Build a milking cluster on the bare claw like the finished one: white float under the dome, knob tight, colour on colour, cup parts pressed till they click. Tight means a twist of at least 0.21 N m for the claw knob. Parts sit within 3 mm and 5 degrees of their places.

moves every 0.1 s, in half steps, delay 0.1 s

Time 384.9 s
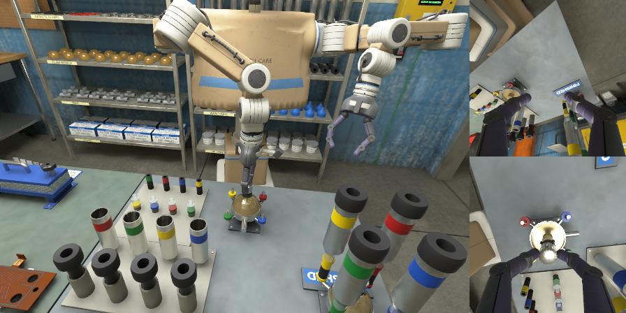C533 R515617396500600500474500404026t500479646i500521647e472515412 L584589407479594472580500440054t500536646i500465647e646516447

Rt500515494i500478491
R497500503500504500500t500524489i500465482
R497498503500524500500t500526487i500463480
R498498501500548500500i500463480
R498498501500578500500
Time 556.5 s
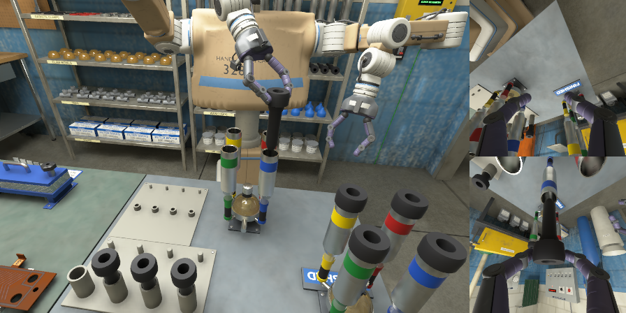C533 R526543383545571445578500563043t500472645i500532646e443488418 L584589407480594472580500440054t500536646i500465647e646515447

hold
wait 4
R494498502
R491498502
hold
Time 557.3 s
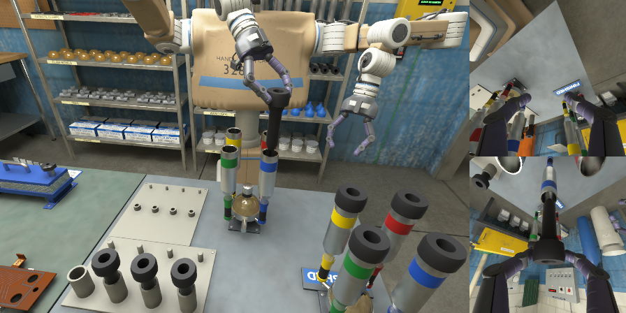C533 R526543383545571445578500563043t500472645i500532646e442488418 L584589407479594472580500440054t500536646i500465647e646515447

hold
hold
R497502500
R497508497502502499500
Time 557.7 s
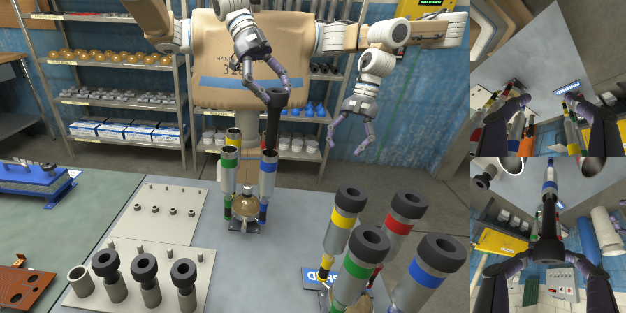C533 R525544383545571445578500563043t500472645i500532646e442489418 L584589407479594472580500440054t500536646i500465647e646515447

R496514498
R497518500502500499500
R497528503
R497540503
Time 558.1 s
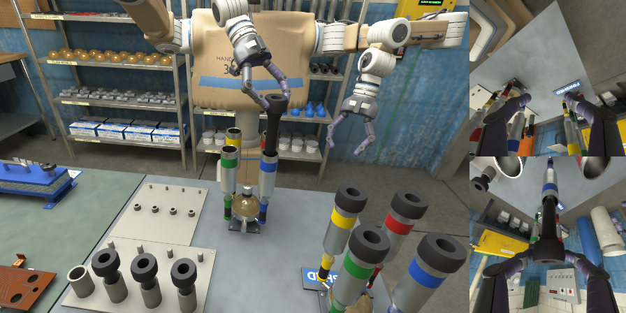C533 R525547382545571445578499562043t500472645i500532646e442491416 L584589407479594472580500440054t500536646i500465647e646515447

R498554504
R500564503
R500566503e509538482
R498566504
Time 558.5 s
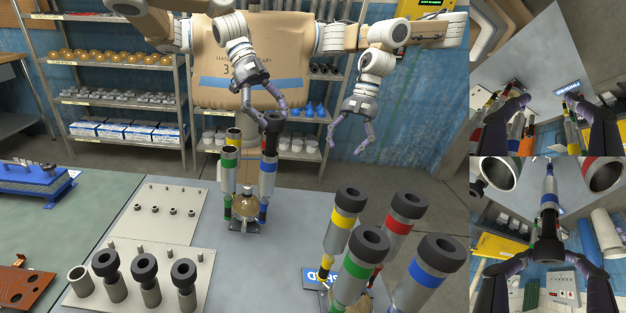C533 R526559382545571446578499562043t500472645i500532646e443497413 L584589407479594472580500440054t500536646i500465647e646515447

R498562504
R498554504
R497540503
R497526503
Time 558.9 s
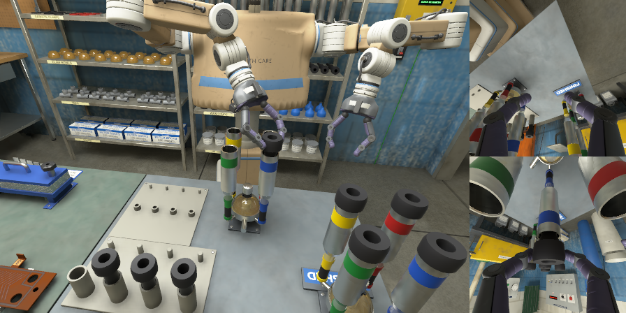C533 R526572382545571446578499562043t500472645i500532646e444505410 L584589407479594472580500440054t500536646i500465647e646515447

R497518503
R497516503
R497516503
R497522503
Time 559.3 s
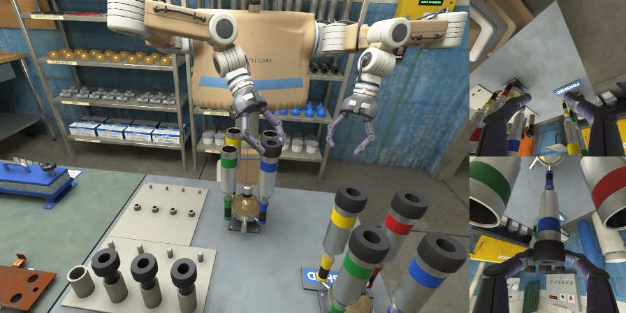C533 R526575382545570445578499562043t500472645i500532646e445508409 L584589408479594472580500440054t500536646i500465647e646515447

R497526503
R497528503
Ri500442465
hold
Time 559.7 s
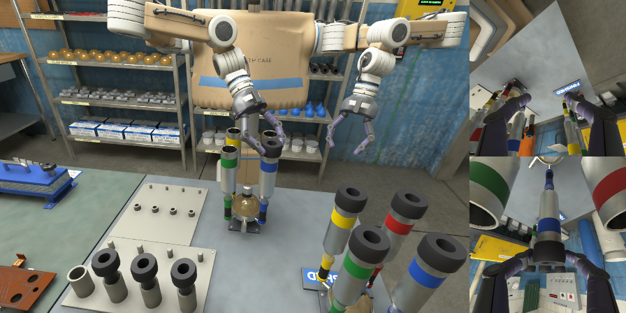C533 R526575382546569444578499562043t500472645i500532646e444509408 L584589408480594472580500440054t500536646i500465647e646516447

hold
R495512504
R495498504
R497494503
R498490504
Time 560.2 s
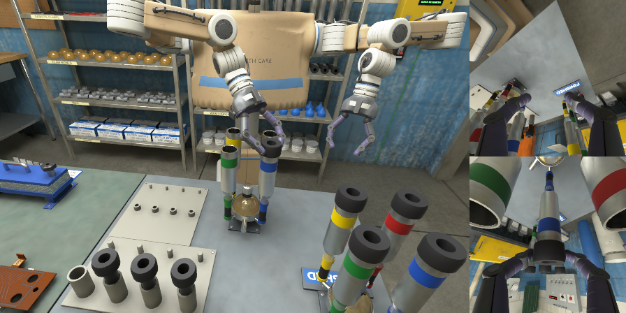C533 R526575382545571445578499563043t500472645i500532646e444509409 L584589407479594472580500440054t500536646i500465647e646516447

hold
hold
hold
R497492503
Rt500531487i500453478
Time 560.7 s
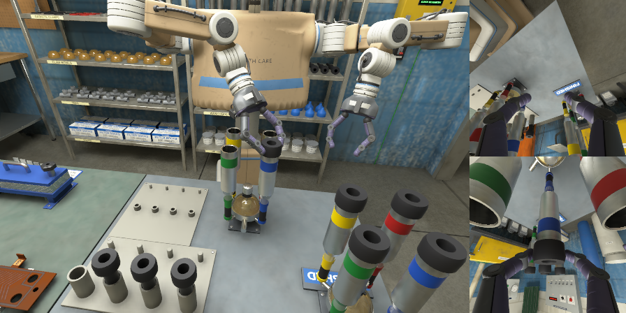C533 R526575382545571446578499563043t500472645i500532646e445508409 L584589407479594472580500440054t500536646i500465647e646515447

R497494503t500511497i500482496
R497496503t500499500i500501500
Rt500497500i500503500
R497490503t500496500i500504500
R498470504t500487500i500510499e501476507
R494452502t500488501i500509500
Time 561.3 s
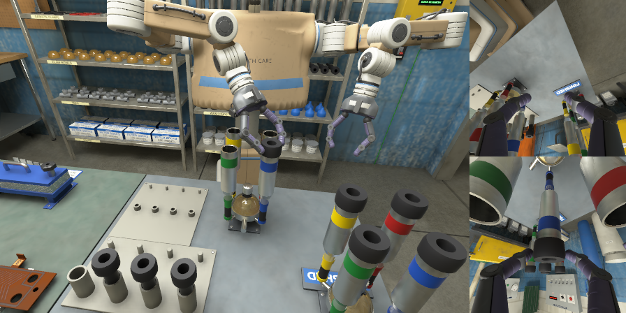C533 R526573382545571446578499562052t500467645i500536647e444508409 L584589407479594472580500440054t500536646i500465647e646515447

R478446492i500505500
R454454479
R428474464
R410488453
